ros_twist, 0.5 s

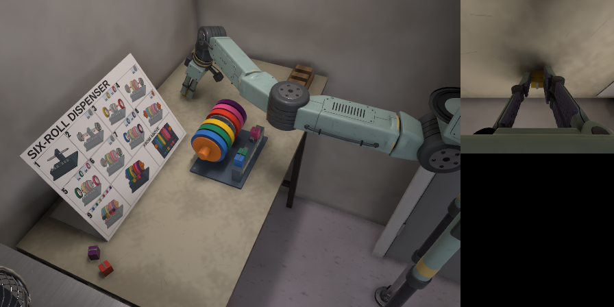R 996 86 31, 39 12 -92, -30 96 0, 23. Base. Camera 180 765 864, 45 -49 -74, -74 -67 -1

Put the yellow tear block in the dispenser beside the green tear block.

twist: {linear: {x: -0.026, y: 0.007, z: 0.098}, angular: {x: 0.01, y: -0.01, z: 0.17}}
gripper: {position: 0.000}
cmd_vel: {linear: {x: 0.000, y: 0.000}, angular: {z: 0.000}}
